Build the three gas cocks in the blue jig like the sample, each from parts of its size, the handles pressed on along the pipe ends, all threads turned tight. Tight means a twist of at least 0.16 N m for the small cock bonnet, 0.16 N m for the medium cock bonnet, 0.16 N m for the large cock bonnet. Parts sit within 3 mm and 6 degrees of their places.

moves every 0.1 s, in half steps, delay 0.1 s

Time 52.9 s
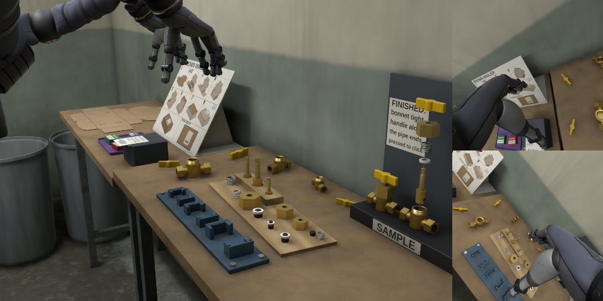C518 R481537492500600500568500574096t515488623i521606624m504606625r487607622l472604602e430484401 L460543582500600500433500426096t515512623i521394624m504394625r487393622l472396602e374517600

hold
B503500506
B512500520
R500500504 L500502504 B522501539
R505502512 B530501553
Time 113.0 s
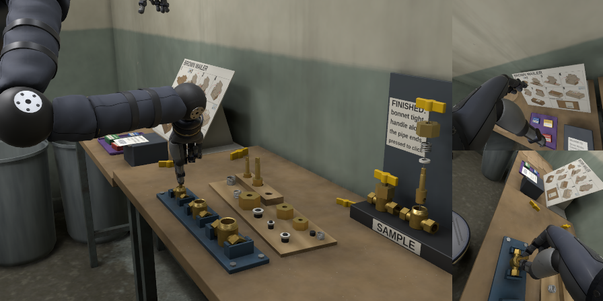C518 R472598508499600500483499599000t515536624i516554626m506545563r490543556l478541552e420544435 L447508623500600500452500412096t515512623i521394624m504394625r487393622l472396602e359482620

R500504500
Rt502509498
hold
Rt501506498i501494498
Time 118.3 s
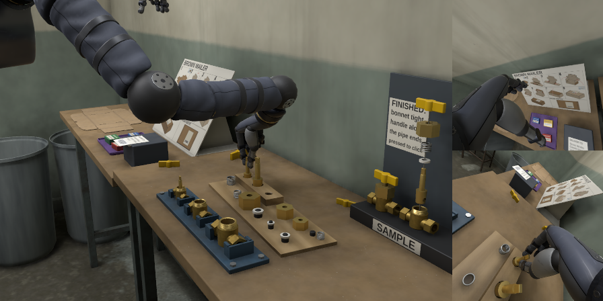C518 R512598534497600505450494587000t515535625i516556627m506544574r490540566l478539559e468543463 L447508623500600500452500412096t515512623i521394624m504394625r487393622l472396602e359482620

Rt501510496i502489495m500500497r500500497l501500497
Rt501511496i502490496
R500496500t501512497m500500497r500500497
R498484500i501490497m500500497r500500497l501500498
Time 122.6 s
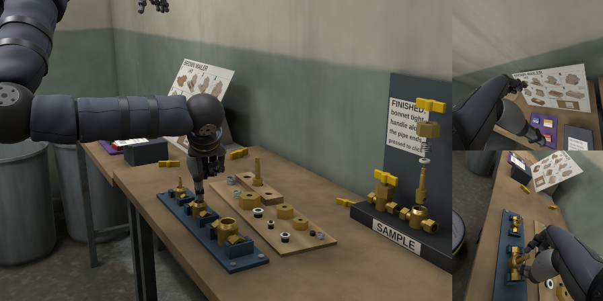C518 R485597483499600505496495600013t515527625i516566625m507544567r490540559l478540554e416542432 L447508623500600500452500412096t515512623i521394624m504394625r487393622l472396602e359482620

Rm500500505r500500502l501499504
Rr500500502
R500490500m499500502r500500502
R500470500r500500502l500500501
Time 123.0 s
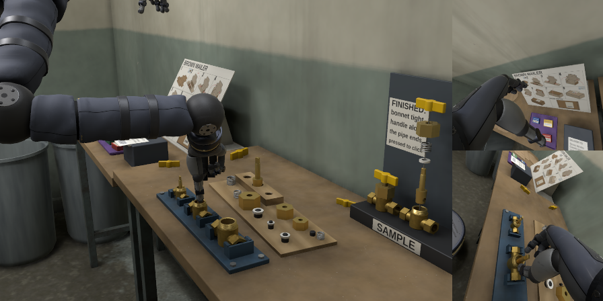C518 R485597483499600505496495600013t515527625i515567625m507543573r490540563l479539559e416542432 L447508623500600500452500412096t515512623i521394624m504394625r487393622l472396602e359482620

R500454500m500500501r500500502
R500446502500498500500
R517454519500488500500
R543474548500474500500
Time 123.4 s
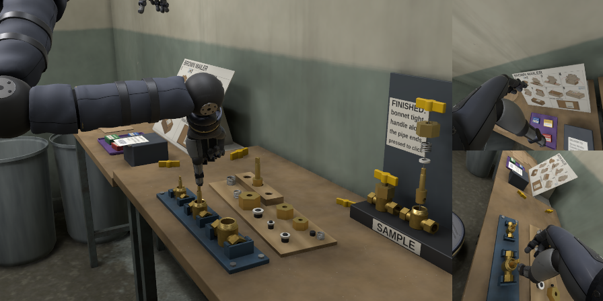C518 R485588483500600505495495600013t515527625i515567625m506543574r490540565l479539559e417539430 L447508623500600500452500412096t515512623i521394624m504394625r487393622l472396602e359482620

R564492569500464500500
R572500574500460500500
R570502576500460500500
R566502576502460500500
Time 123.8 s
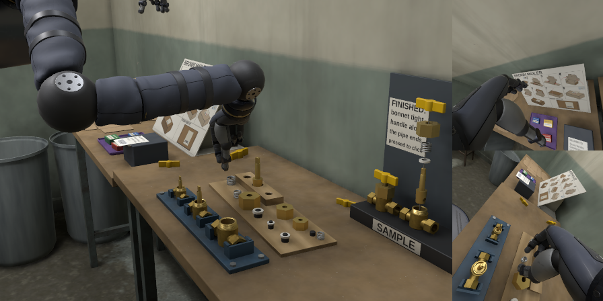C518 R499585498498600505468495594013t515527625i515567625m507543574r490540566l479539559e439539435 L447508623500600500452500412096t515512623i521394624m504394625r487393622l472396602e359482620

R566500574502460500500
R564500573500460500500
R558500563500466500500
R545500546500476498500
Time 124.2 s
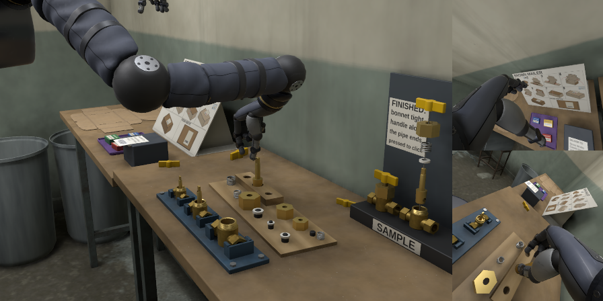C518 R513586515496600504441494580013t515527625i515567625m507543574r490540566l479539559e466535450 L447508623500600500452500412096t515512623i521394624m504394625r487393622l472396602e359482620

R526500527502486498500
R507498510
R498498502
hold
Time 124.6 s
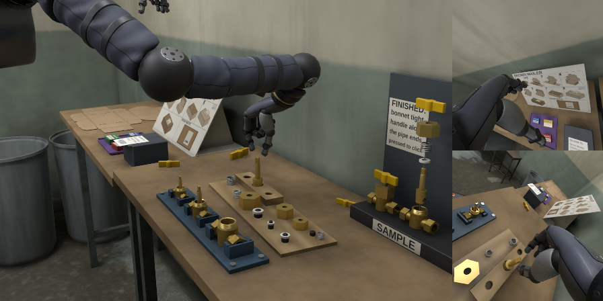C518 R517586520496600504434494575013t515527625i515567625m507543574r490540566l479539559e474533459 L447508623500600500452500412096t515512623i521394624m504394625r487393622l472396602e359482620

hold
R502514500
R500526500
R498530500
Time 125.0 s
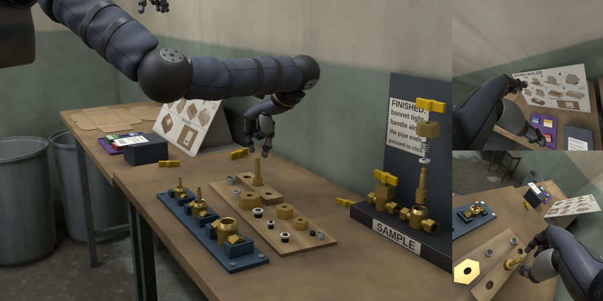C518 R517588520496600505434494575013t515527625i515567625m507543574r490540566l479539559e474533459 L447508623500600500452500412096t515512623i521394624m504394625r487393622l472396602e359482620

R498530500
R498530500
R500526500
R500514500
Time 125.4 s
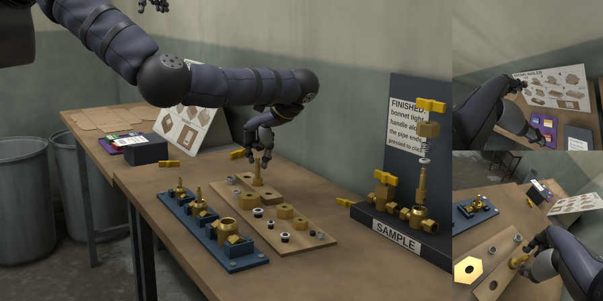C518 R517594520496600505434494575013t515527625i515567625m507543574r490540566l479539559e473536461 L447508623500600500452500412096t515512623i521394624m504394625r487393622l472396602e359482620

hold
R498500500
hold
Rt500505500i500496500
R500500500t500506500
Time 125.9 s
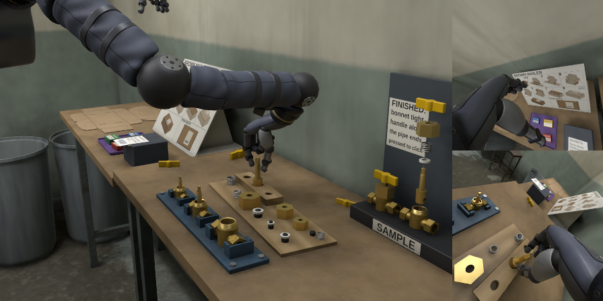C518 R517595520496600505434494575013t515527625i515567625m507543574r490540566l479539559e473536461 L447508623500600500452500412096t515512623i521394624m504394625r487393622l472396602e359482620

Ri500495500
Rt500505500i500495500
Rt500505500i501495500
Rt500505500i501495500
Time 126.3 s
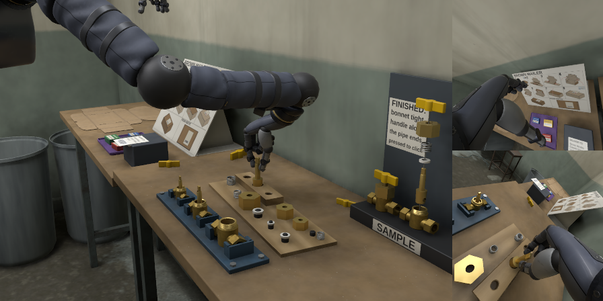C518 R517595520496600505434494575003t515534625i515561626m507543574r490540566l479539559e473536461 L447508623500600500452500412096t515512623i521394624m504394625r487393622l472396602e359482620

Rt500501500i501495500
Rt500504498i500496498
Rt501509497i501492497m500500498r500501498l500501498
Rt502514495i502489495m500500497r500500497l501500497
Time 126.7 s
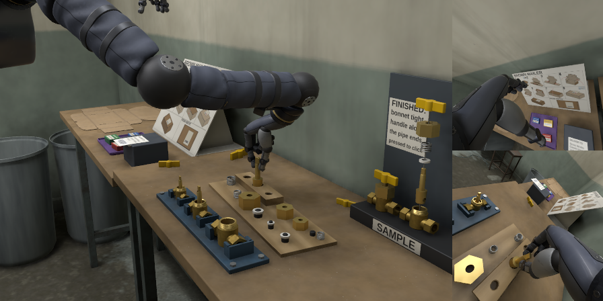C518 R517595520496600505434494575002t515534625i516558626m507543574r490540566l479539559e473536461 L447508623500600500452500412096t515512623i521394624m504394625r487393622l472396602e359482620

R500496500i502489496m500500497l501500497
R500484500m500500497r500500497l501501497
R500468500m500500497r500500497l501500498
R498456498m500500497l500500498
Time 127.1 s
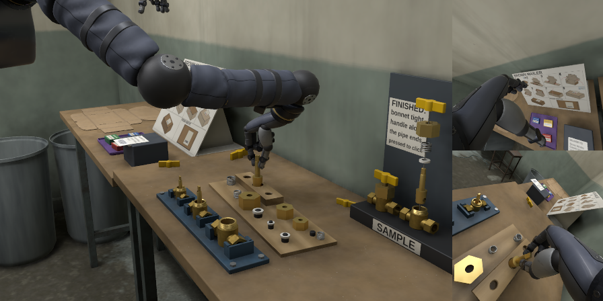C518 R517593520496600505434494575000t515536624i516558625m507544570r490540562l479540556e473536461 L447508623500600500452500412096t515512623i521394624m504394625r487393622l472396602e359482620

R495452490500502500500m500500497r500500497l500500498
R488464459500510500500
R478480427500518500500m500500497r500501497l500501498
R473490409500522502500
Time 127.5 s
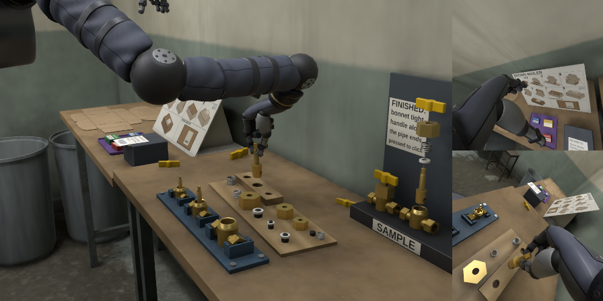C518 R516585514497600505438494578000t515536624i516558625m507544567r490540559l479540553e472533455 L447508624500600500452500412096t515512623i521394624m504394625r487393622l472396602e359482620

R473492403500522502500m500500497l500501498
R473492403500522500500m500501498r499501499
R473492407498522500500e433496448
R473492407498522500500e435494454
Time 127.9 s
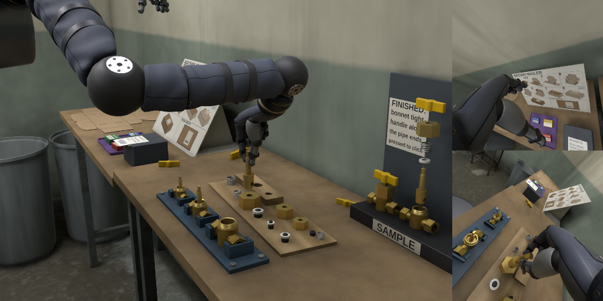C518 R510583493497600506452494588000t515536624i516558625m507544564r490541557l478541551e457534441 L447508623500600500452500412096t515512623i521394624m504394625r487393622l472396602e359482620

R473492407500522500500m500500499r500502499l500501500e434496462
R473494405500524500500e436496468
R473494405500522500500e440492471
R473494409498522502500
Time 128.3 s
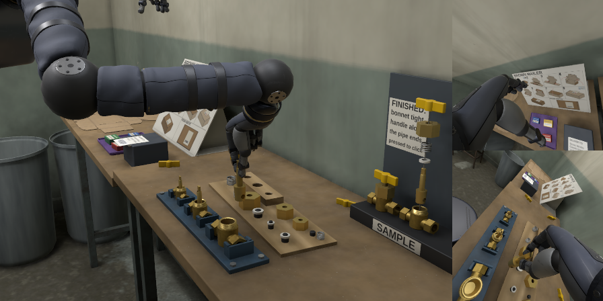C518 R505582472499600506468494595000t515536624i516558625m507545563r490543556l478542551e443533432 L447508623500600500452500412096t515512623i521394624m504394625r487393622l472396602e359482620

R475494415498520502500
R480496433500516500500
R485496455500512500500
R493498478
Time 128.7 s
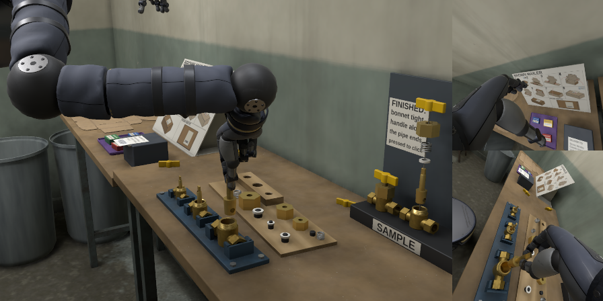C518 R501581455499600507482493598000t515536624i516558625m507545563r490543556l478542551e433531427 L447508623500600500452500412096t515512623i521394624m504394625r487393622l472396602e359482620

hold
hold
R500498502
hold
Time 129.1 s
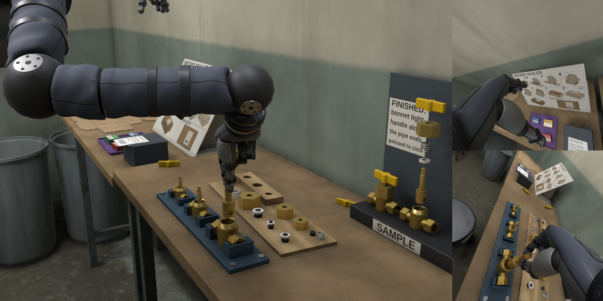C518 R500581453499600506483494598000t515536624i516558625m507545563r490543556l478542551e431531427 L447508623500600500452500412096t515512623i521394624m504394625r487393622l472396602e359482620

hold
R496512498500498498500
R494526498
R496532498502500498500
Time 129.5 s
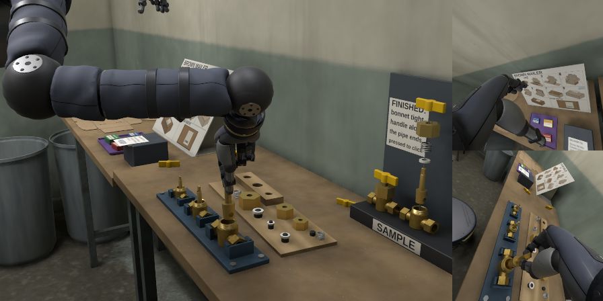C518 R500583453500600506482494598000t515536624i516558625m507545563r490543556l478542551e431531427 L447508623500600500452500412096t515512623i521394624m504394625r487393622l472396602e359482620

R500530500
R500532500
R498532500
R498526500
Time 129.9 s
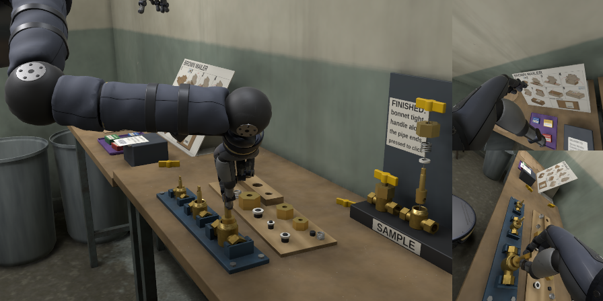C518 R500590453500600507482493598000t515536624i516558625m507545563r490543556l478542551e431534429 L447508623500600500452500412096t515512623i521394624m504394625r487393622l472396602e359482620

R500518500
R500508500
hold
hold
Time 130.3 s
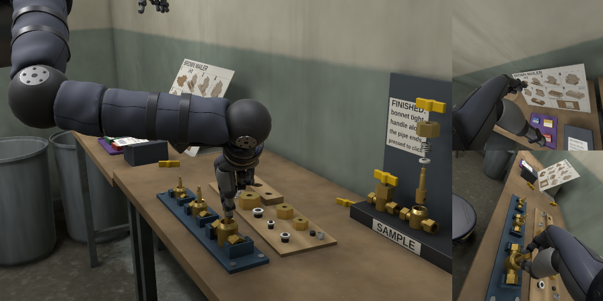C518 R500594453500600507482493598000t515536624i516558625m507545563r490543556l478542551e431536430 L447508623500600500452500412096t515512623i521394624m504394625r487393622l472396602e359482620

hold
hold
Rt501506498i500494498
Rt499500500i500499500
Rt500499500i500502500
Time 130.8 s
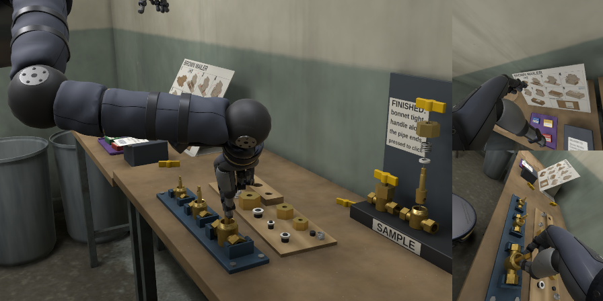C518 R500594453500600507482493598001t515536624i516558625m507545563r490543556l478542551e431536430 L447508623500600500452500412096t515512623i521394624m504394625r487393622l472396602e359482620

Rt500498500i500503500
Rt501497500i500504500
R500500500t500494500i499505500m500500502r500499502l500499501
Rm500497504r500497503l501498505
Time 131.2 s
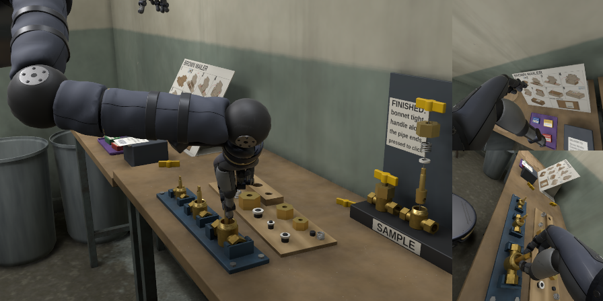C518 R499593453500600507482493598005t515533624i516562625m507545563r490543556l478542551e431536430 L447508623500600500452500412096t515512623i521394624m504394625r487393622l472396602e359482620

Rm500499507r500499505l500499503
Rt500498500m500500504r500499503l501499505
Rm500500503r500500502l501499504
Rm499500502r500499505
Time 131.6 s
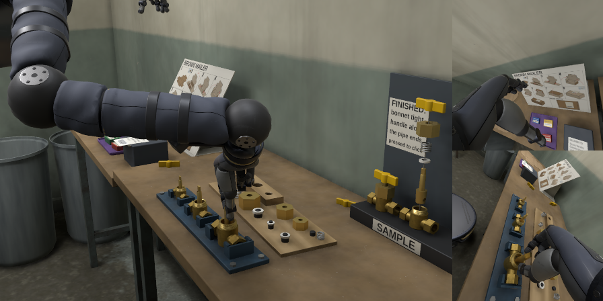C518 R500594453500600507482493598011t515528624i515566625m507543569r490541560l478540555e431536430 L447508623500600500452500412096t515512623i521394624m504394625r487393622l472396602e359482620

Rl500499502
R498490500m500500502r500500504
R498474500m500500502l500500501
R500460500m500500502r500500501
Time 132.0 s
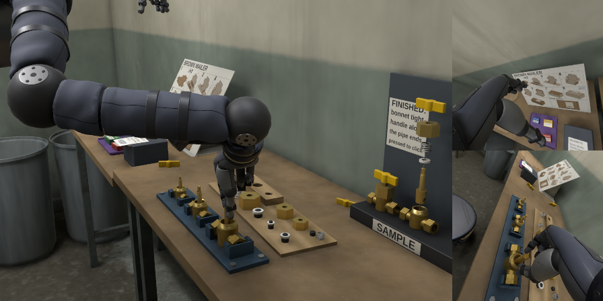C518 R499592453500600507482493598011t515528624i515566625m506543571r490540566l478539559e431535429 L447508623500600500452500412096t515512623i521394624m504394625r487393622l472396602e359482620

R500454500m500500502
R502458508500506500500
R509464520500516500500m500501502
R514476527500522500500
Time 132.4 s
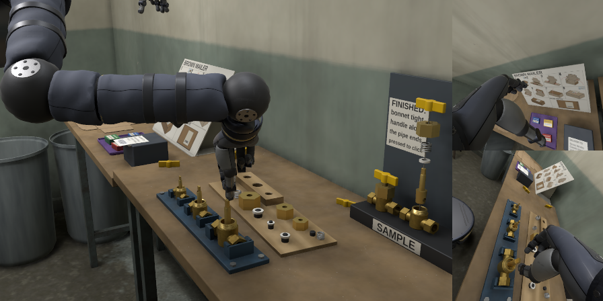C518 R500583454501600507486493599011t515528624i515566625m507542573r490540566l478539559e430533428 L447508623500600500452500412096t515512623i521394624m504394625r487393622l472396602e359482620

R514492527500524500500
R511500519500518500500
R505502510
hold
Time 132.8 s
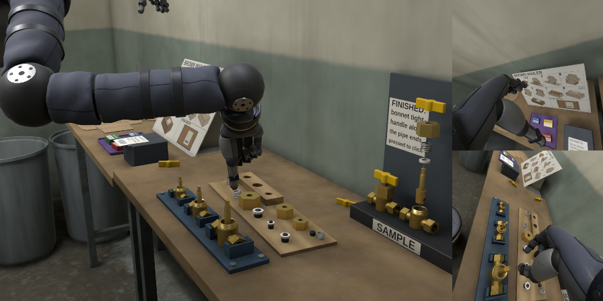C518 R503581459501600506500494600012t515528624i515566625m506543574r490540566l478539559e428535428 L447508623500600500452500412096t515512623i521394624m504394625r487393622l472396602e359482620

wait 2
Rt500499500i500502500m500500501
Rt500491502i500512502m499501512
Rt500477502i502525502m498510532
Rt500466499i506532499m497537546
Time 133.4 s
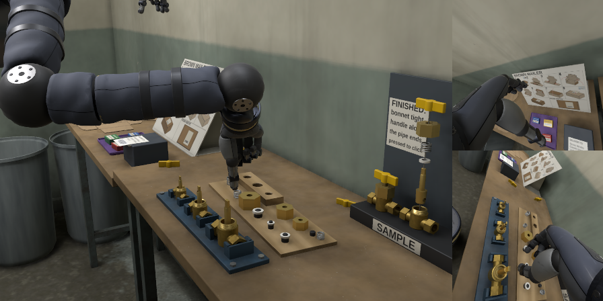C518 R503581459502600506500494600016t515526625i515569626m506543577r490540566l478539559e428535428 L447508623500600500452500412096t515512623i521394624m504394625r487393622l472396602e359482620

Rt500469497i505526497m498558538
Ri507516497m502548518
Rm503530503
hold
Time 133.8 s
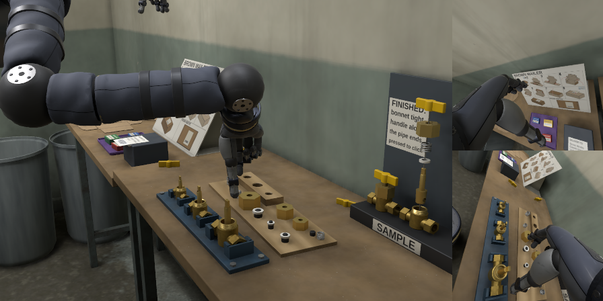C518 R503581459502600506500494600095t515490624i521604625m504595626r490540566l478539559e428535428 L447508623500600500452500412096t515512623i521394624m504394625r487393622l472396602e359482620

hold
hold
R509506514500514500500t500512501i500492501m500492499e496504500
R518516531500528500500t500516501i500488501m500489499
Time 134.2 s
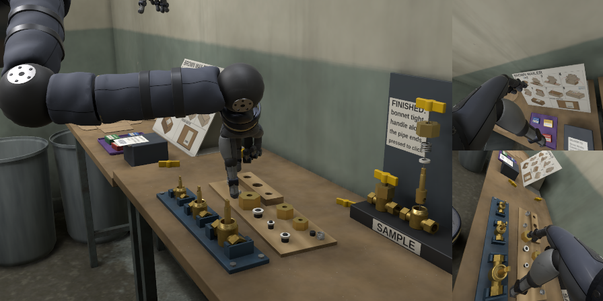C518 R503581459502600506500494600096t515488623i524606624m506606626r490540566l478539559e428535428 L447508623500600500452500412096t515512623i521394624m504394625r487393622l472396602e359482620

R525524547500540500500t500515501i500487501m500488500
R529528558500550500500t500512500i500489500m500487500
R534530564500556502500t500513500i500489500m500487500
R534532564500556502500t500513500i500490500m500488500
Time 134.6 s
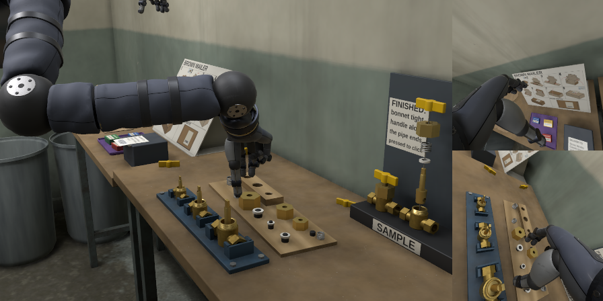C518 R508586469503600505529494596071t515505624i524591626m506592625r490540566l478539559e425540432 L447508623500600500452500412096t515512623i521394624m504394625r487393622l472396602e359482620

R531542560500552500500t500512500i500489500m500488500
R529548552500546500500t500509500i500488500m500488500
R518548533500530500500t501500500i500499500m500499500
R507542516500512498500t501510498i499495499m500495499r500500498l500500499
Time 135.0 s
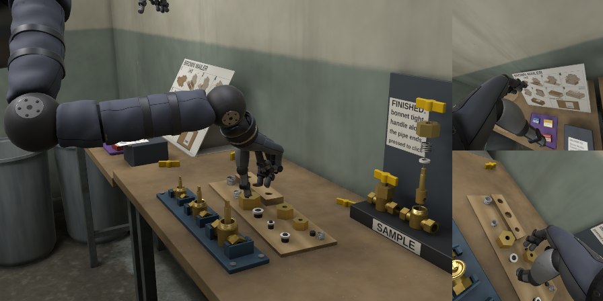C518 R514594480503600504560495580045t515519624i524579626m506578625r490540566l478539559e424548439 L447508623500600500452500412096t515512623i521394624m504394625r487393622l472396602e359482620

R500526504t500500499i500497500m500499500r499500500l501500500
Rt501510498i499491499m500493499r500500499l501500499
R500500498500500500500t500498501i500498500m500498501r500500501l500500501
Rt500505500i500497500m500497500r501500500l500500499
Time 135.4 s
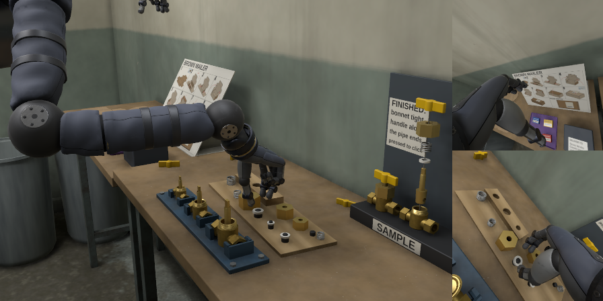C518 R515601484504600504567495574034t515524623i524573625m506573625r490540565l479539559e423551442 L447508623500600500452500412096t515512623i521394624m504394625r487393622l472396602e359482620

R500502500t499496501i501501500m500501500r500500501l500500501
R500512500m500501500
R498526500
R498530502
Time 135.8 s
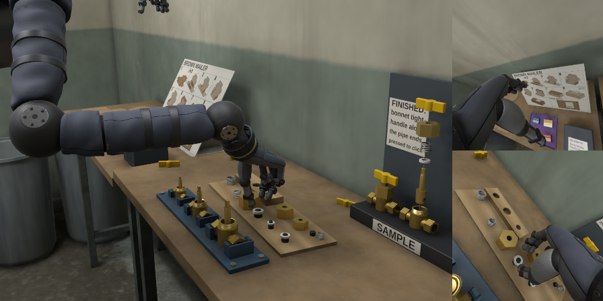C518 R515602484503600504567495574031t515525624i524570625m506571625r490540566l479539560e423551442 L447508623500600500452500412096t515512623i521394624m504394625r487393622l472396602e359482620

R498528502
R500518500
hold
hold
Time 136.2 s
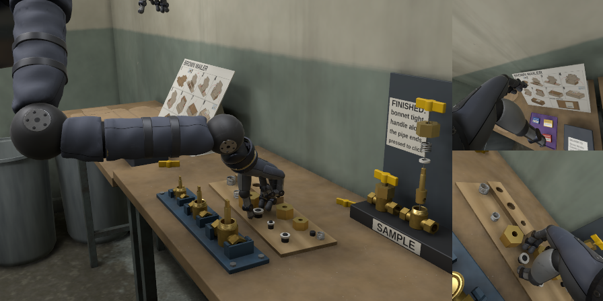C518 R515608484503600504567495574033t515523624i524570625m506571625r490540566l479539560e423553444 L447508623500600500452500412096t515512623i521394624m504394625r487393622l472396602e359482620

hold
Rt500504500i500496500m500495500
hold
Rt500504500i500496500m500495500
Rt500504500i500496500m500495500
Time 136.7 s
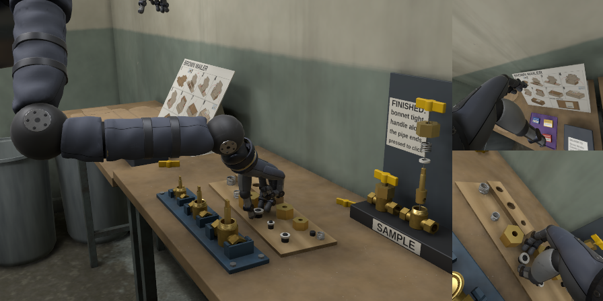C518 R515608484503600504567495574026t515526624i524567625m506567625r490540566l479539560e423553444 L447508623500600500452500412096t515512623i521394624m504394625r487393622l472396602e359482620

Ri500496500m500495500
Rt500503500i500496500m500495500
Rt500503500i500496500m500495500
Rt500499500i500496500m500495500
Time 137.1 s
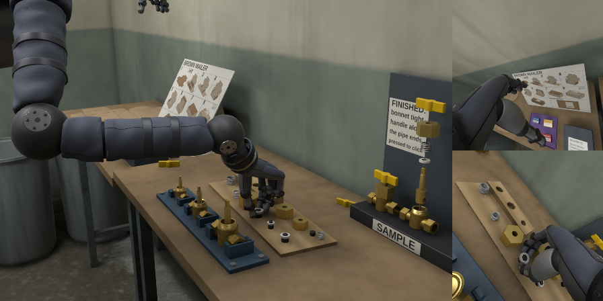C518 R515608484503600504567495574018t515529624i524563625m506562625r490540566l479539560e423553444 L447508623500600500452500412096t515512623i521394624m504394625r487393622l472396602e359482620

Rt500501500i499500500m500499500
Rt501506498i499499499m500499498r500500498l500500499
Rt501509498i499499499m500499498r500500497l501500497
Rt500507499
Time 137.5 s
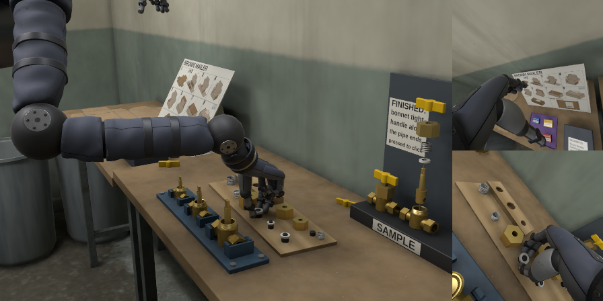C518 R515608484503600504567495574017t515529624i524562625m506560625r490540566l479539560e423553444 L447508623500600500452500412096t515512623i521394624m504394625r487393622l472396602e359482620

R498492500i500497499m500497499r500500497l501500497
R498476500r500500497l500500497
R496460492498496500500
R489448479496488500500r500500497l500501498
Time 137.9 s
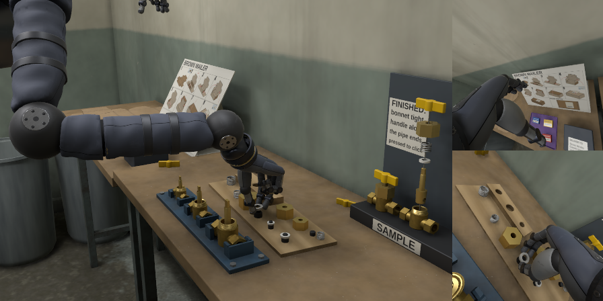C518 R515605484503600504567495574016t515530624i524562625m506561625r490540562l479539555e423552443 L447508623500600500452500412096t515512623i521394624m504394625r487393622l472396602e359482620

R478446461496476500500t501506498r500501498
R469450442494464500500t501507498r500501498l500501498
R462452430490458501500i499496499m500496499r500501498
R458452424490454501500t500507498l500501498e492452460
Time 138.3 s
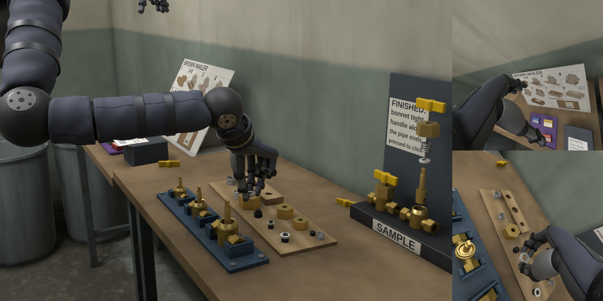C518 R510593473503600500550499587015t515531624i524562625m506561625r490541559l479540553e422544435 L447508623500600500452500412096t515512623i521394624m504394625r487393622l472396602e359482620

R458454426490454499500r500501498e491470476
R460456430490456499500e489484489
R467472444492466498500e494502500
R478500463494478500500t501508498r499501499l500501499e496512508
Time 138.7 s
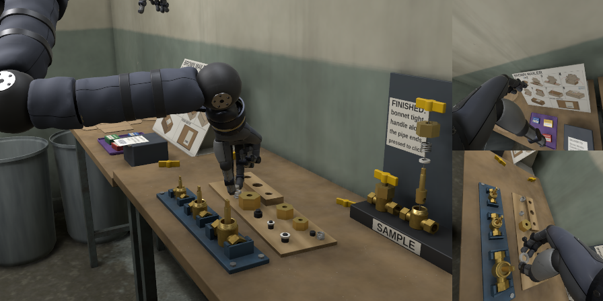C518 R501583457506600494519505598015t515531624i524562625m506560625r490542557l478541552e420537429 L447508623500600500452500412096t515512623i521394624m504394625r487393622l472396602e359482620

R489514481498488500500
R498510492
hold
R500500500498500502500
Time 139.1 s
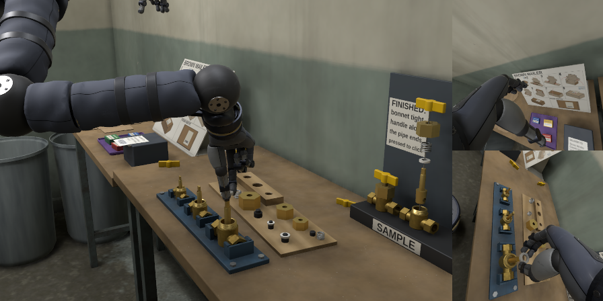C518 R499585454507600493511506599015t515531624i524562625m506560625r490542556l478542551e419539430 L447508623500600500452500412096t515512623i521394624m504394625r487393622l472396602e359482620

hold
hold
R498508500
R498516502502500498500
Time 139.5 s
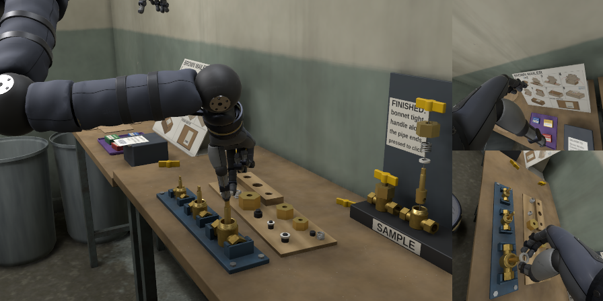C518 R499585453506599492511507599015t515531624i524562625m506560625r490542556l478542551e420538430 L447508623500600500452500412096t515512623i521394624m504394625r487393622l472396602e359482620

R498514502
R500508500
R500504498
R500504498
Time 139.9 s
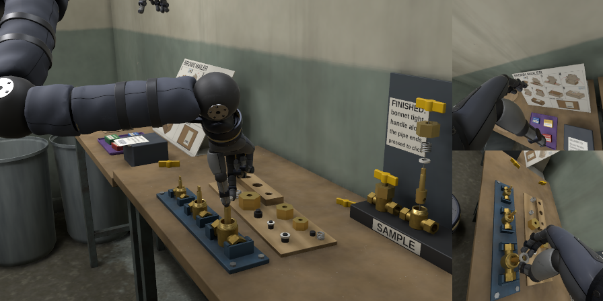C518 R499588454507600493511506599015t515531624i524562625m506560625r490542556l478542551e419540431 L447508623500600500452500412096t515512623i521394624m504394625r487393622l472396602e359482620

R498510500
R498516502
R498514502
R500508502
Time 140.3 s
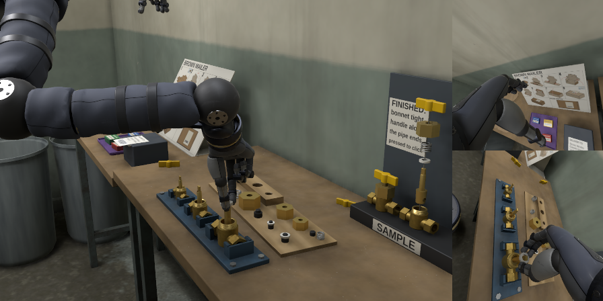C518 R499590454507600493511506599015t515531624i524562625m506560625r490542556l478542551e419540431 L447508623500600500452500412096t515512623i521394624m504394625r487393622l472396602e359482620

R500504500
R502502498
R502502496
R502500496
